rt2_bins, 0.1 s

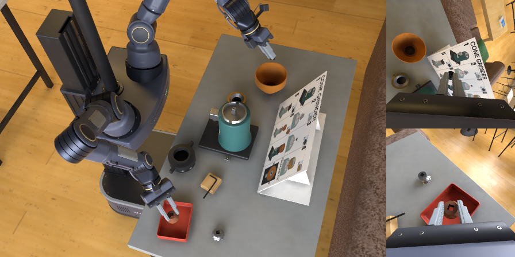R 357 -436 78, 53 -41 -74, -61 -79 0, 30. L 585 141 335, 57 -6 -82, 68 -53 51, 9. Base. Camera 714 -918 1503, -22 50 -84, 96 28 -9

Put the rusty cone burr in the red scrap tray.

0 128 129 125 128 128 128 255 128 128 128 128 128 128 255 128 128 128
